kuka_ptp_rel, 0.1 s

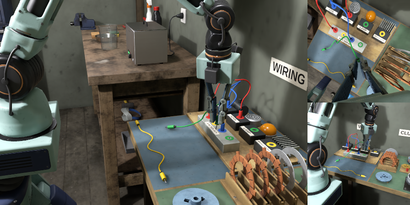R joints 12 25 2 102 11 47 -63, 537 -51 143, 12 13 -98, 71 -70 -1, 10. Torso joints 340. Base. Camera 190 -764 516, 21 90 -39, 97 -23 -1

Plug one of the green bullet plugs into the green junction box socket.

PTP_REL {A1 3.32, A2 0.25, A3 2.55, A4 0.95, A5 4.73, A6 -2.31, A7 -4.91}
GRIP(0.3)
